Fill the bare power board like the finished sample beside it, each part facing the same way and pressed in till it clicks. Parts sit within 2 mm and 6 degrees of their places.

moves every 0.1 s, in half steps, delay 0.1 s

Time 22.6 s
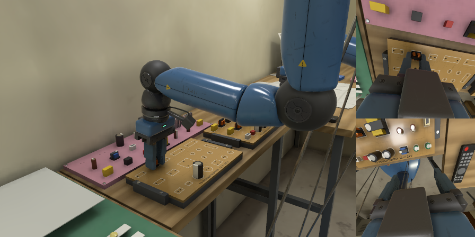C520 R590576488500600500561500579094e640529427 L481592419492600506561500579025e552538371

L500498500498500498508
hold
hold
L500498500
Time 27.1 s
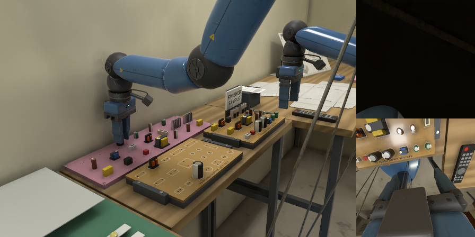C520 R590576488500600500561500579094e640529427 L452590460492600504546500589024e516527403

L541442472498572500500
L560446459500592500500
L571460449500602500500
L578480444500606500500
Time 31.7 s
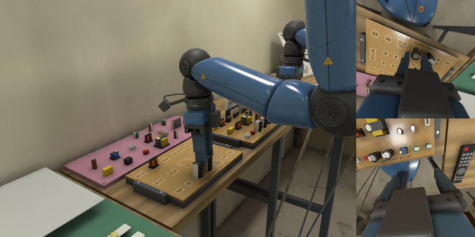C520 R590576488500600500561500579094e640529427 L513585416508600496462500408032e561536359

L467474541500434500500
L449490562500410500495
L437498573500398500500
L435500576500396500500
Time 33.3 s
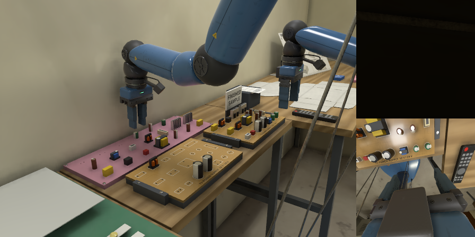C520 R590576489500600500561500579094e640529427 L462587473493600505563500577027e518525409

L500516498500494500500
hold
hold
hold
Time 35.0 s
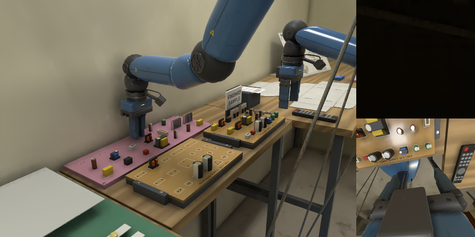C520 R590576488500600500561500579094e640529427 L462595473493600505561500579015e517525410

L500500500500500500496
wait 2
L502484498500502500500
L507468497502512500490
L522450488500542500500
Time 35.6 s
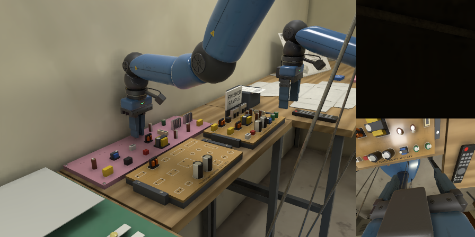C520 R590576488500600500561500579094e640529427 L463592473493600506564500577014e518526409

L543438473500572500500
L563438460500592500500
L577450452498602500500
L582470449498606500500
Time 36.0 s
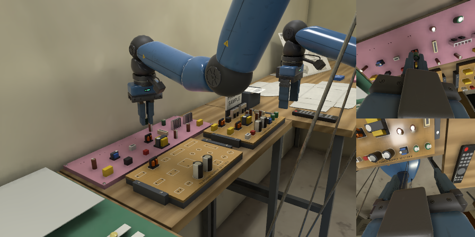C520 R590576488500600500561500579094e640529427 L476579465497600509598501521014e527532399

L582488449498608498500
L580498448498606498500
L582500447500606498500
L582500447500606500500
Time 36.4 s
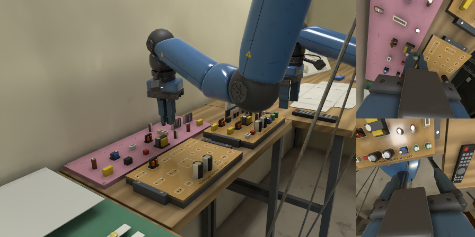C520 R590576488500600500561500579094e640529427 L494577453505600507582500443014e538537387

L580500446500606500500
L580502444498608500500
L580504446498606500500
L578512448500606498500
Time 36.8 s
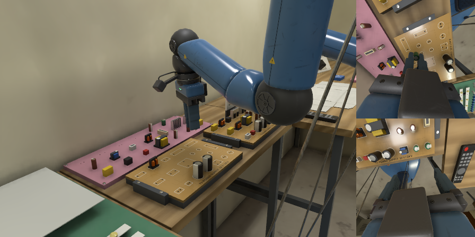C520 R590576488500600500561500579094e640529427 L512577441508600501513500401014e548538375

L573524449500604498500
L560540457500594498500
L544550469500578500500
L523546484500546500500
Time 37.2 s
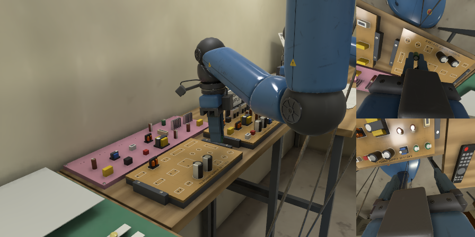C520 R590576488500600500561500579094e640529427 L525585432507600495445500417014e553538362

L507538495500516500500
L500526500500504500500
L500514500
L500506500
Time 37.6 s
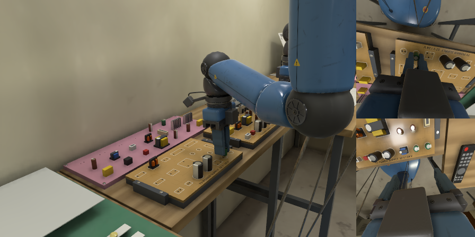C520 R590576488500600500561500579094e640529427 L526592431507600494439500421014e554537361

L500504500
hold
hold
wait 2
L500508500
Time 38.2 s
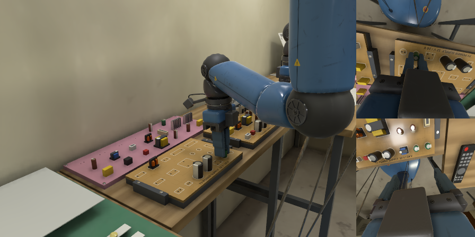C520 R590576488500600500561500579094e640529427 L526592431507600495439500421014e554537361

L500516500
L500518500
L500520500
L500522500
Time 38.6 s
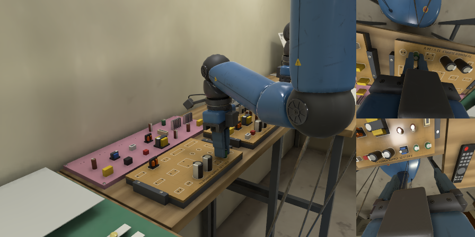C520 R591576488500600500561500579094e640529427 L526593431506600495439500421014e554537361

hold
hold
hold
L500514500
L500508500
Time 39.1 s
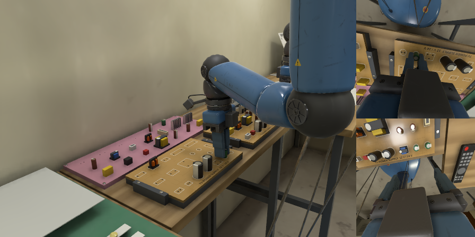C520 R591576488500600500561500579094e640529427 L526593431507600494439500421014e554537361

L500502500
L500498500500500500510
L500498500500500500509
hold
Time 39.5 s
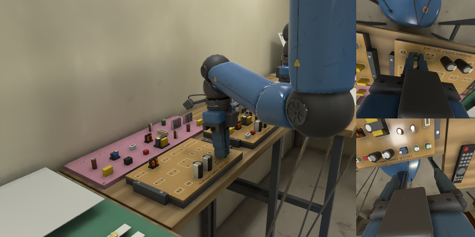C520 R590576488500600500561500579094e640529427 L526593431507600494439500421014e554537361

hold
hold
R500500500
L500498500
L500486502500496500500
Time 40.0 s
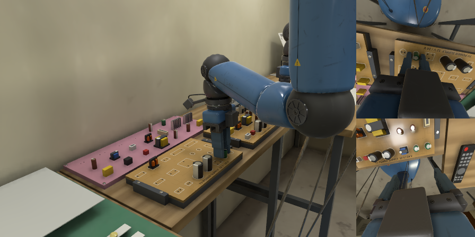C520 R590576488500600500561500579094e640529427 L526592431507600495439500421023e554537361

L497472506500488500500
L483460519500460500500
L467456537500430500500
L450468555500410500500
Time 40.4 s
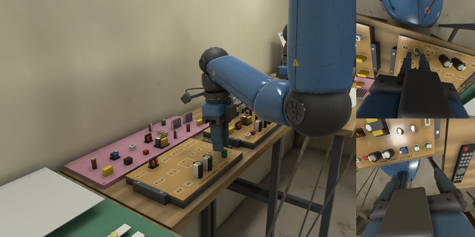C520 R590576488500600500561500579094e640529427 L524586434508600496458500409023e552538366

L440484565500400500500
L436492570500396500500
L436498570500394500500
L436500568500396500500
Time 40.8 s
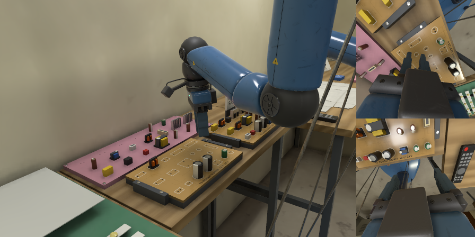C520 R590576488500600500561500579094e640529427 L510582449508600503533500406023e544538381

L434500568500396500500
L434500568500396500500
L434498568500394502500
L436498568500394502500
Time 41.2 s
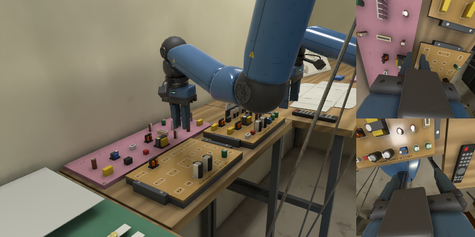C520 R590576488500600500561500579094e640529427 L495582464504600507591499459023e535535395

L436500568502396500500
L434500566502396500500
L437500564500396500500
L446504554500404500500
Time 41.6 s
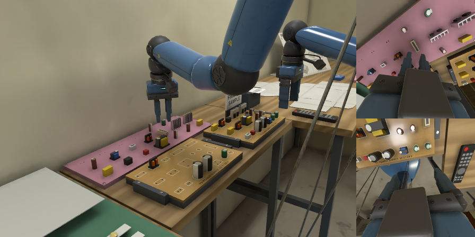C520 R590576488500600500561500579094e640529427 L481582479497600508592499538023e525527410

L459512540500418502500
L478518523500448502500
L493520507502478500500
L500512500502494500500
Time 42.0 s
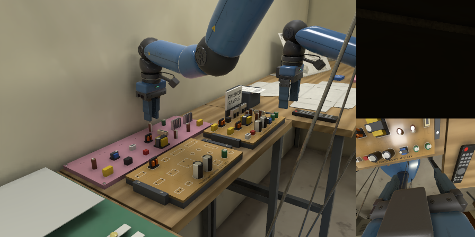C520 R590576489500600500561500579094e640529427 L473586487493600505562500578023e520522417

hold
hold
hold
L500514500
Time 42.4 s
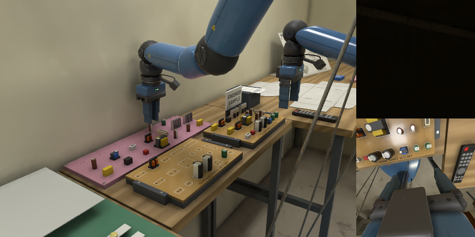C520 R590576488500600500561500579094e640529427 L473587487493600505561500579023e520522417

L500528500
L500532500
L500528500
L500518500
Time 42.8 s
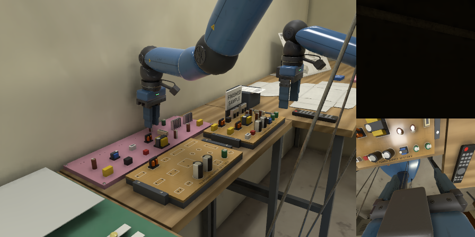C520 R590576488500600500561500579094e640529427 L473592487493600505561500579023e520521418

L500506500
hold
L502500500500500500486
hold
L500500500
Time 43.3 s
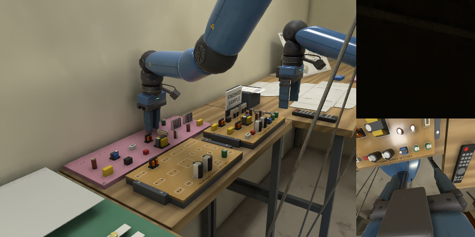C520 R590576488500600500561500579094e640529427 L473594487493600505561500579023e520521418

hold
hold
hold
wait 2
L500484500
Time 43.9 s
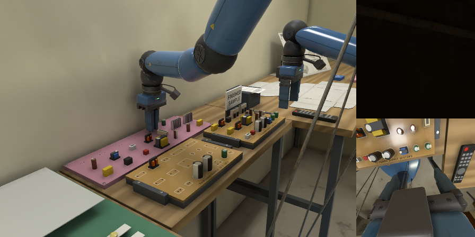C520 R590576488500600500561500579094e640529427 L473594487493600505561500579012e520521418

L500468498500500500494
L508456489500500500494
L516448476500500500494
L535454449
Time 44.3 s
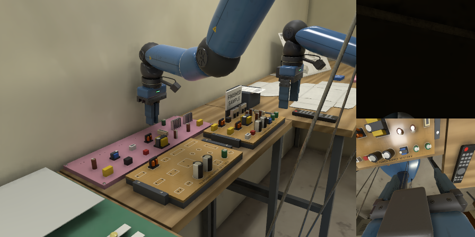C520 R590576488500600500561500579094e640529427 L475585485493600506561500579012e522524414

L552470421
L562486407
L565496401
L567502400
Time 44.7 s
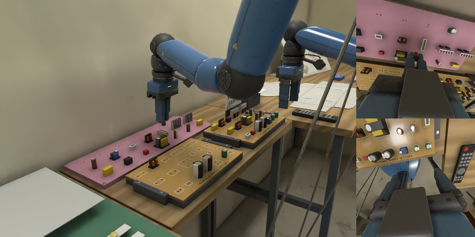C520 R590576488500600500561500579094e640529427 L488580465493600506561500579011e534534395

L567502400
L567504400
L564510405
L552522421
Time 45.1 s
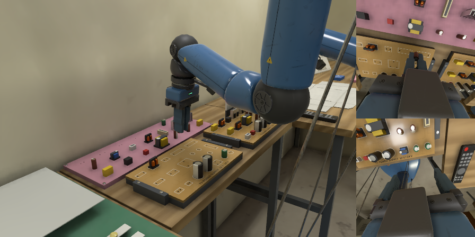C520 R590576488500600500561500579094e640529427 L502581444493600506561500579011e548538374

L536534443
L519538469
L506534491
L500524500
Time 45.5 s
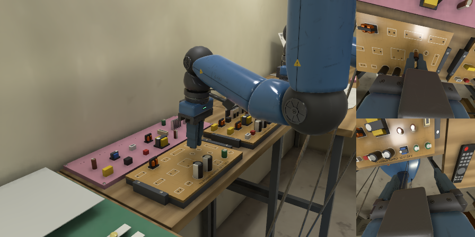C520 R590576488500600500561500579094e640529427 L507589436493600505561500579011e554538365

L500514500
L502508500
L502504500
hold
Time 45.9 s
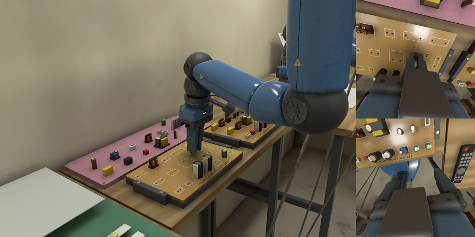C520 R590576488500600500561500579094e640529427 L507591436493600506561500579011e554538365

hold
hold
L500502498
hold
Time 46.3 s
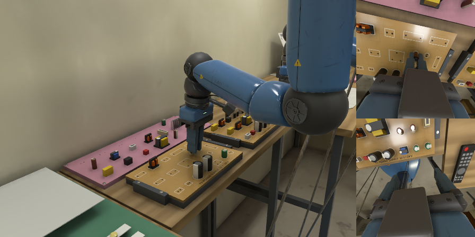C520 R590576488500600500561500579094e640529427 L507591436493600506561500579011e554538365

L502502500
hold
L500502502
hold
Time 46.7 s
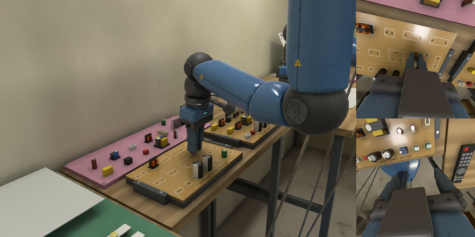C520 R590576488500600500561500579094e640529427 L507591436493600505561500579011e554538365

L498500502
L498500500
hold
L498500498
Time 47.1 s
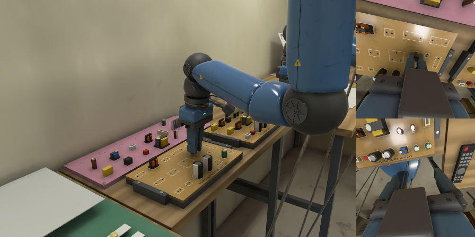C520 R590576488500600500561500579094e640529427 L507591436493600505561500579011e554538365

L500500498
L502500498
hold
L502500500
hold
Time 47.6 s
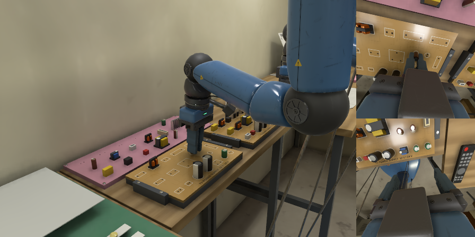C520 R590576488500600500561500579094e640529427 L508591436493600505561500579011e554538365

L500500502
hold
L500500500
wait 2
L500508500
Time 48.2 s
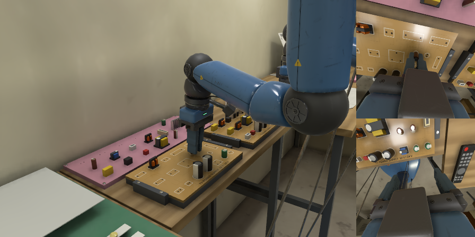C520 R590576488500600500561500579094e640529427 L508591436493600505561500579011e554538365

L500516500
L500518500
L500522500
hold
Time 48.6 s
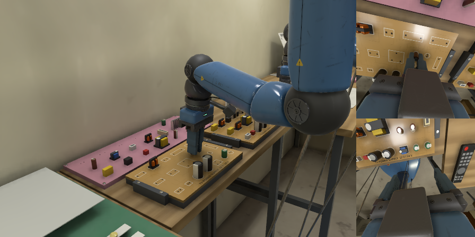C520 R591576488500600500561500579094e640529427 L507592436492600506561500579011e554538365

hold
hold
L500514500
L500508500
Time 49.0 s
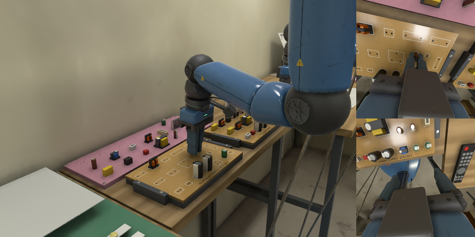C520 R591576488500600500561500579094e640529427 L507592436492600506561500579011e554538365

L500502500
L500500500498500498510
L500498500500500500509
hold
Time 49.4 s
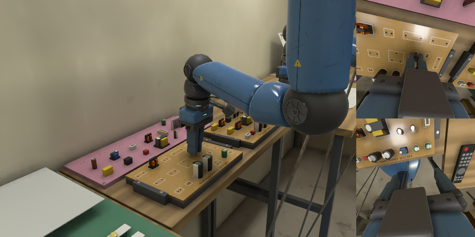C520 R590576488500600500561500579094e640529427 L507592436493600506561500579021e554538365

hold
L500498500498500500507
L500486500
L500474502
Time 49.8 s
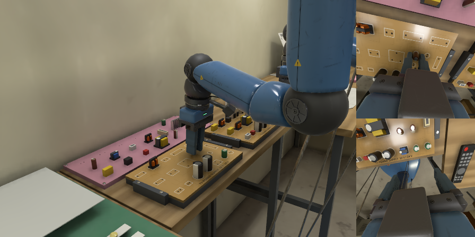C520 R590576488500600500561500579094e640529427 L507590436493600505561501579027e554538365

L496464512
L491460527
L480472558
L467488588
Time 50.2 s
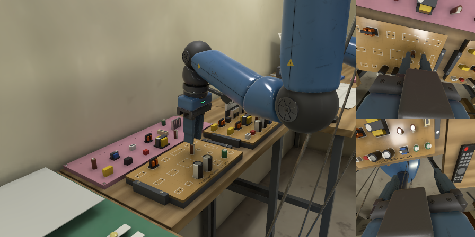C520 R590576488500600500561500579094e640529427 L505583443493600505561500579027e549538372

L462498603
L460500609
L459498611
L461498611
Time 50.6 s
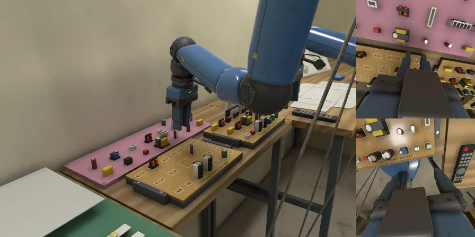C520 R590576488500600500561500579094e640529427 L496583467493600504561501579027e537535394

L462498609
L462500607
L462510603
L464522595
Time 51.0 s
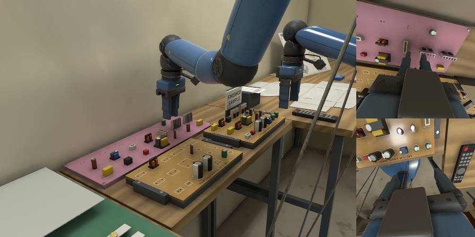C520 R590576488500600500561500579094e640529427 L488584491493600504561501579027e527524417

L475526567
L488524536
L496516513
hold
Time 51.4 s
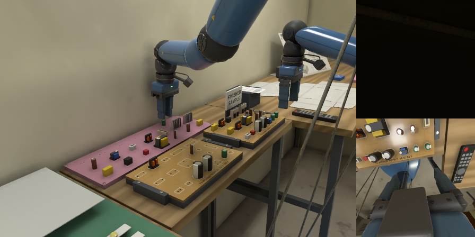C520 R590576489500600500561500579094e640529427 L484589501493600504561501579027e522516427

hold
hold
hold
hold
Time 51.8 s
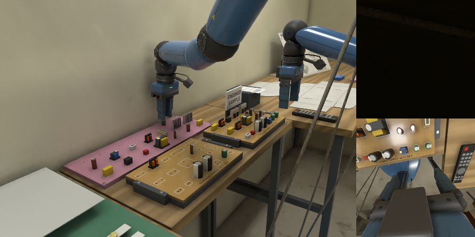C520 R590576488500600500561500579094e640529427 L484589501493600505561501579027e522516427

hold
L498500500
hold
hold
hold
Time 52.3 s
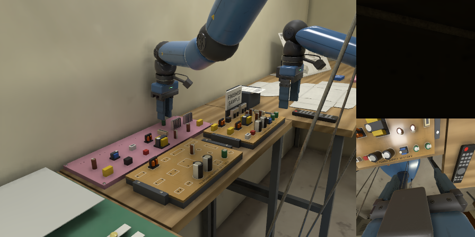C520 R590576488500600500561500579094e640529427 L484589501493600505561501579027e522516427

L500512500
L500522500
L500524500
L502522500
